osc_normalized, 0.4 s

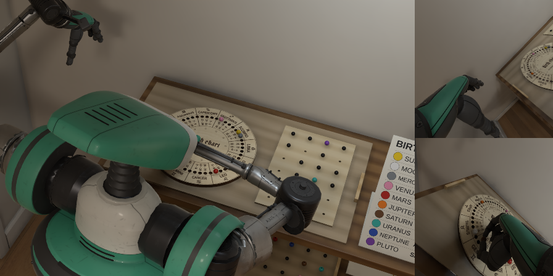R 434 103 39, 0 1 -100, 94 33 0, 2, tips 17 34 106, 18 58 108, 6 43 67, -10 41 60, -21 40 54. L 431 397 286, 0 1 -100, -100 0 0, 96, tips 15 12 123, 21 -106 124, 4 -106 125, -13 -107 122, -28 -104 102. Base. Camera -614 -561 1414, 61 33 -72, 53 -85 5

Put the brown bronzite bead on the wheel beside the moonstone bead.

[0.000, -0.007, -0.062, 0.000, 0.000, 0.000, 1.00, 0.000, 0.000, 0.000, 0.000, 0.000, 0.000, 0.000, 0.000, 0.000, 0.000, 0.000, 0.000, 0.000, 0.000, 0.000, 0.000, 0.000, 0.000, 0.000, 0.000, 0.000, -1.00, 0.000, 0.000, 0.000, 0.000, 0.000, 0.000, 0.000, 0.000, 0.000, 0.000, 0.000, 0.000, 0.000, 0.000, 0.000, 0.000, 0.000, 0.000]
